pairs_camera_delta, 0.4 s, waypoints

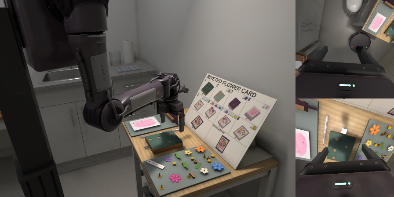R 111 118 931, 10 91 39, 62 25 -75, 110. L -317 -309 1149, 6 93 37, 61 26 -75, 110. Base. Camera 567, -6 -93 -37

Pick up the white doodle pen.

R: position x=-4 y=+16 z=-9 rotation rx=-0.7 ry=+5.2 rz=+5.1 | L: position x=+0 y=+0 z=+1 rotation rx=+0.1 ry=+0.0 rz=+0.0 | base forward=+0 left=+0 turn_left=+0.1
